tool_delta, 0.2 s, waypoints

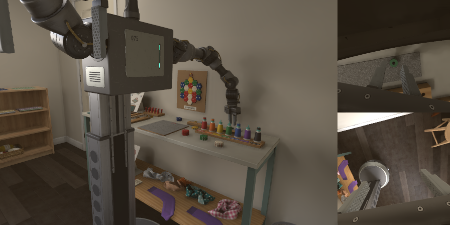R -147 -24 290, 0 100 0, -62 0 -79, 110. L 456 377 1384, 12 99 6, 46 0 -89, 31. Base. Camera 1226, 0 22 98, 100 -2 0

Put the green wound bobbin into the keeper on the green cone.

R500500500 L500500503500500500500 B500500500
